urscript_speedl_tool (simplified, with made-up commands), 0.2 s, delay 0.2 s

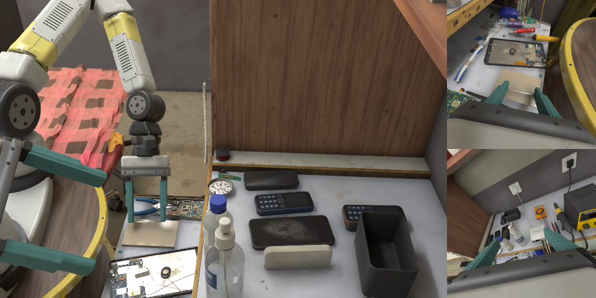R -160 405 405, 82 55 18, 5 23 -97, 110. L -179 796 801, 2 76 -65, -100 1 -3, 64. Camera 834, 0 60 80, 100 0 0

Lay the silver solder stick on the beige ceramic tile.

right: speedl(in_tool([0.000, 0.000, 0.000, 0.00, 0.00, 0.00]), a=5)
right: rq_move(0)
left: speedl(in_tool([-0.011, 0.003, 0.011, 0.00, 0.03, 0.00]), a=5)
left: rq_move(73)
